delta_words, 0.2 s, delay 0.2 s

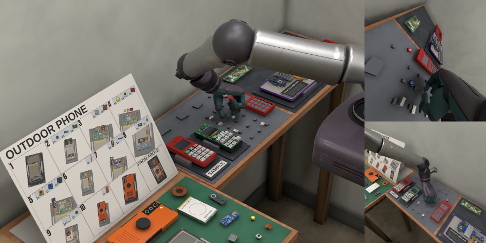R 129 1058 1498, 23 94 -27, 77 0 63, 0, tips 17 35 106, 19 56 108, 7 43 70, -10 40 62, -21 39 56. Base. Camera 1071, -1 58 81, 100 2 0

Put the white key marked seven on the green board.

R right 7 up 7 away 8 tipaway 20 tipleft 16 open 1t500504498i501495497m500500496r500501496l500501497 B500500500
